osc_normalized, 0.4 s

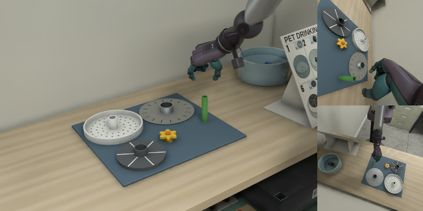R 617 72 164, 35 -35 -87, 71 71 0, 33, tips 15 14 125, 15 80 126, 7 43 74, -10 40 66, -22 39 60. Base. Camera -166 859 636, 71 -54 -45, -63 -78 -5

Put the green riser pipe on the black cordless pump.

[-0.004, -0.005, -0.222, 0.000, 0.000, 0.000, 0.56, 0.000, 0.058, 0.000, 0.000, -0.051, 0.000, 0.000, 0.000, 0.000, 0.000, 0.000, 0.000, 0.000, 0.000, 0.000, 0.000, 0.000, 0.000]
